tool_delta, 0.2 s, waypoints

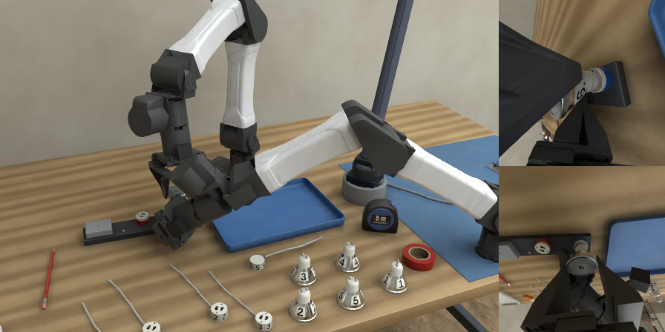R -151 567 933, 10 96 -24, 89 2 46, 49. L -182 620 897, -78 58 25, 54 82 -21, 0. Camera 643, 0 48 88, 100 0 0

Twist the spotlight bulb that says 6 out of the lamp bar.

R500500500500500500495 L500500500500500500500
